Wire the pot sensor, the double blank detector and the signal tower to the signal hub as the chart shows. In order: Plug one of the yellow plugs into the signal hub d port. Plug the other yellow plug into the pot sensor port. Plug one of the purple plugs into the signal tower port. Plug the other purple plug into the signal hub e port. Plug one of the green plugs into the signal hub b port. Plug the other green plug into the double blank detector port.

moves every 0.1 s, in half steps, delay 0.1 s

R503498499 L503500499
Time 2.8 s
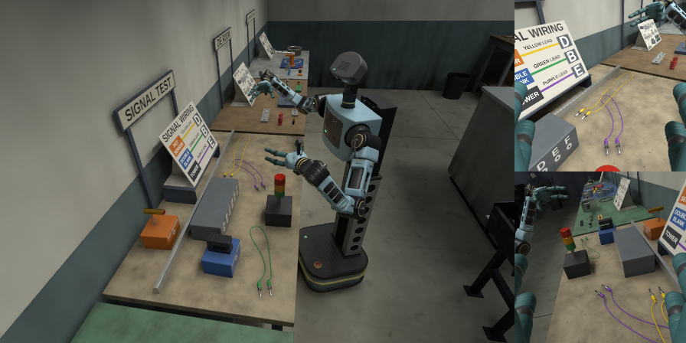C536 R505643641482516403405521521112t519434631i519566631m481566631r481434631e576679686 L526643489456514589590507543112t519566631i519434631m481434631r481566631e595693462

R503496499 L503496499
R503486499e500486500 L503486499e500486500
R503472499e500472500 L503472499e500472500
R503456499e500456500 L503456499e500456500
R504442500e497444501 L503442499e498446499
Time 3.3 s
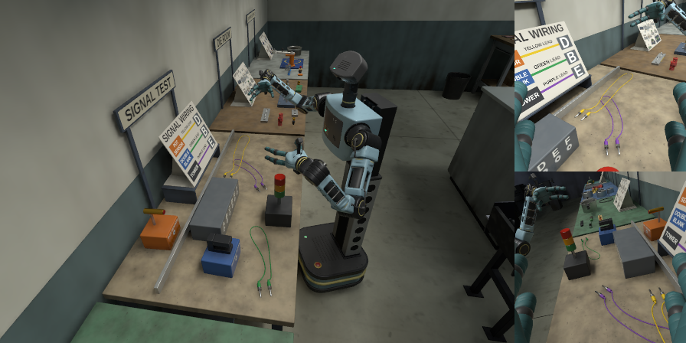C536 R505641641482516403405521521112t519434631i519566631m481566631r481434631e576677686 L526641489456514589590507543112t519566631i519434631m481434631r481566631e595691461

R503432499e496436503 L503432499e495438497
R503430499e496434503 L503430499e495436497
R503434499e497438501 L503436499e497438498
R503438499e499440502 L503438499e498440499
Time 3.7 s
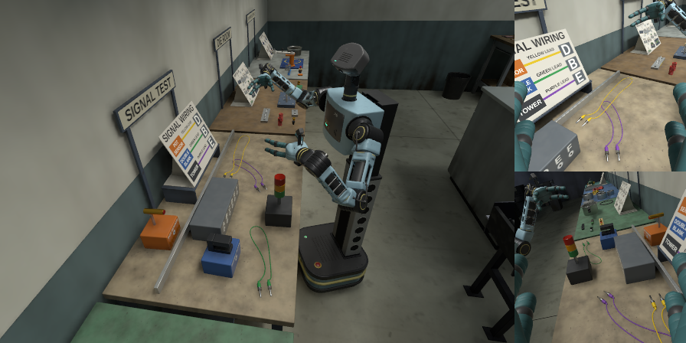C536 R505632641482516403405521521112t519434631i519566631m481566631r481434631e576668686 L526631489456514589590507543112t519566631i519434631m481434631r481566631e595682461

R503444499e500444500 L503444499e500444500
R503444499e500444500 L503444499e500444500
R503444499e500444500 L503444499e500444500
R503444499e500444500 L503444499e499444502
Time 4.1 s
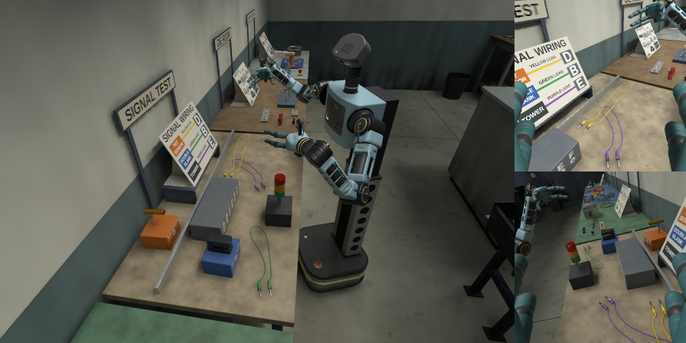C536 R505622641482516403405521521112t519434631i519566631m481566631r481434631e576659686 L526622489456514589590507543112t519566631i519434631m481434631r481566631e594673461

R503442499e500442500 L504442500e499444502
R504442500e500442500 L504442500e499442502
R504440500e500442500 L504442500e500442500
R504442500e500442500 L503442499e500442500
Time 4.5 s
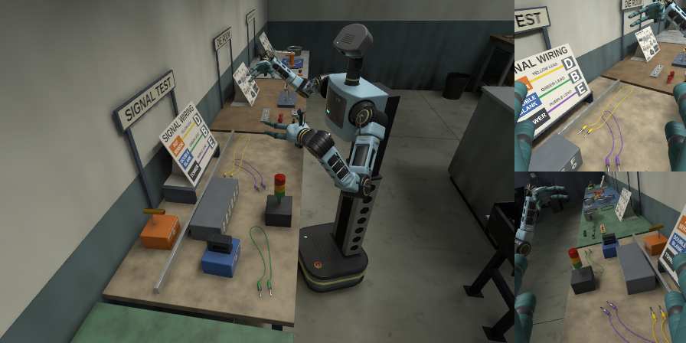C536 R505613641482516403405521521112t519434631i519566631m481566631r481434631e576650686 L526613489456514589590507543112t519566631i519434631m481434631r481566631e594664461

R503446499e500444500 L503446499e502444501
R503454499e504448497 L503454499e504450505
R503468499e502462497 L503468499e504464505
hold
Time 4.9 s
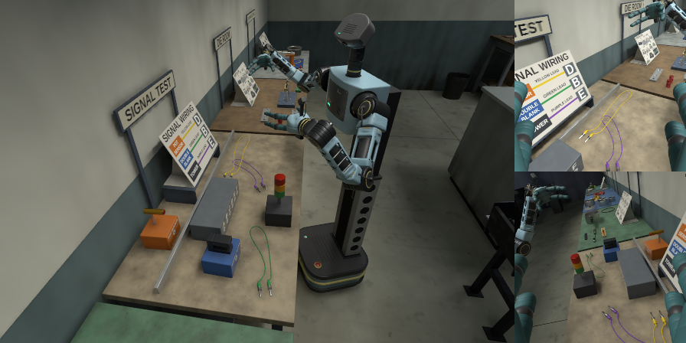C536 R505605641482516403405521521112t519434631i519566631m481566631r481434631e576641686 L526604489456514589590507543112t519566631i519434631m481434631r481566631e595655461

hold
hold
hold
hold
